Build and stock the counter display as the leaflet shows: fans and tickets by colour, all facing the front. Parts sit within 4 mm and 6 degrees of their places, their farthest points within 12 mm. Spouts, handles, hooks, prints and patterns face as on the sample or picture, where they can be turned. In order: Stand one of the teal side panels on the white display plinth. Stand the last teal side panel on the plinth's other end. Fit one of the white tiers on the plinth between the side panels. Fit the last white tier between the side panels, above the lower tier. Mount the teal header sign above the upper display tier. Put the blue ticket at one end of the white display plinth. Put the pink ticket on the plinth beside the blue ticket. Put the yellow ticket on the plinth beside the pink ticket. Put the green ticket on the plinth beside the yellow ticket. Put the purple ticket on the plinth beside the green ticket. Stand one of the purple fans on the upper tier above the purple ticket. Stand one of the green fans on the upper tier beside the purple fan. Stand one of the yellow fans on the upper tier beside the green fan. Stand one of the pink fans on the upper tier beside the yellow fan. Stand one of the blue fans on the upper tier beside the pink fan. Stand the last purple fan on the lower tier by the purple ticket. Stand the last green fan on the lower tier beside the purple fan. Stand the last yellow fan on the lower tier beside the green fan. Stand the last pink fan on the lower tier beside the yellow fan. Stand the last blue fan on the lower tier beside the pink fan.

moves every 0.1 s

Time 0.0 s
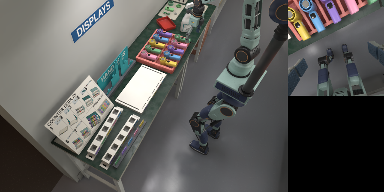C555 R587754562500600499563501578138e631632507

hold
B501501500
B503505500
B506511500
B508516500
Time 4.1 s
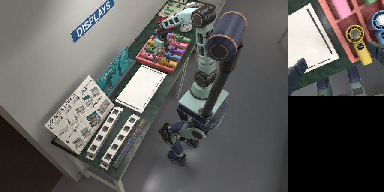C555 R530782538500600499564501577138e573658484

R500518500e501520499
R500514500e503519497
R500507500e502511498
hold
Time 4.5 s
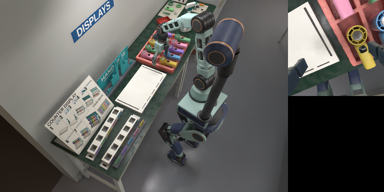C555 R530787538500600499564501577138e574666483

R500500500
hold
hold
R494498499500498500460
R488494499500496500460
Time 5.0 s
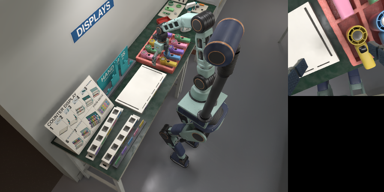C555 R530787538500600499563501577138e574665483

R482491498500491500460
R480489497500485500460
R478487496500482500460
R478485496500481500460
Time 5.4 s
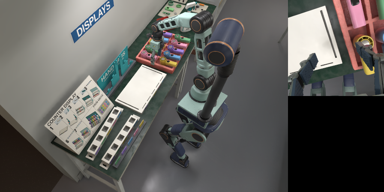C555 R521782537500600499546501589088e572666483

R478485497500481500460
R478485497500481500460
R477486497500481500471
R477485497500480500500
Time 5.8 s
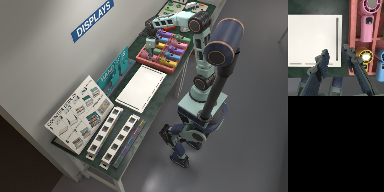C555 R512776535500600499523501597037e570666484

R477486497500480500500
R477486498500481500500
R477486498500481500500
R478486498500481500500
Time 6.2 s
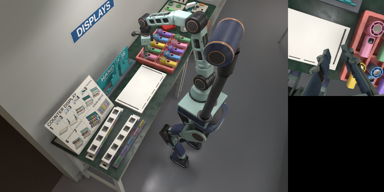C555 R502770534501600499493501600030e566668485

R477486498500481501500
R476487498500481501500
R476487498500481500500
R477487498500481500500
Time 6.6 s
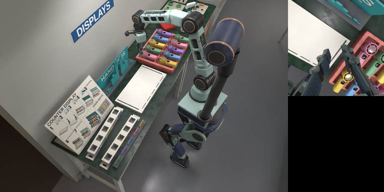C555 R492763533500600500464501593030e562670488

R477488499500481500500
R476488499500480500500
R475488499500480500500
R475489499500481500500
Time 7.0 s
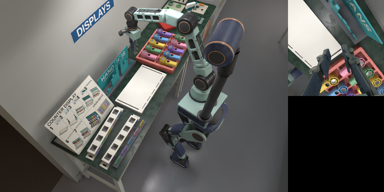C555 R482758533501600499438501579030e556674492

R475490498500482501500
R475491499501481501500
R476493499501482500500
R477497499500484500500
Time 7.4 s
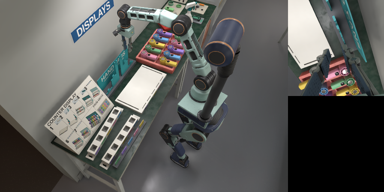C555 R469753532500600500417500555030e549680495

R482503500500489500500
R489506500500494501500
R495505500
R498502500
